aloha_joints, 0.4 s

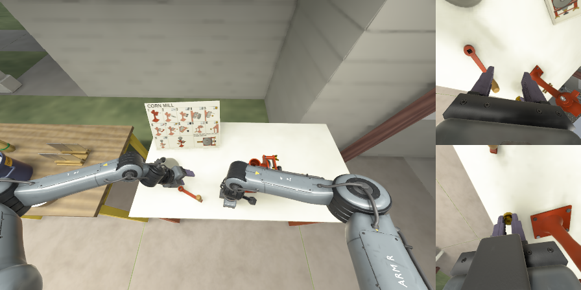R joints 77 11 -106 97 -70 -14 81, 380 -1 98, 0 4 -100, 100 7 0, 17. L joints 55 67 -82 121 -44 -21 -10, 425 216 142, 33 -36 -87, 59 -64 49, 60. Torso joints 551. Base. Camera 227 15 830, 52 12 -85, 22 -98 0
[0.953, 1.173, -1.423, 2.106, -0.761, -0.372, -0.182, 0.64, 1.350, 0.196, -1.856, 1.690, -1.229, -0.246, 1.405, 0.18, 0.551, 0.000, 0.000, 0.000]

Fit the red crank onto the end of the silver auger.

[1.005, 1.050, -1.473, 2.042, -0.987, -0.462, 0.175, 0.64, 1.349, 0.197, -1.856, 1.688, -1.227, -0.247, 1.402, 0.00, 0.552, 0.000, 0.000, 0.000]
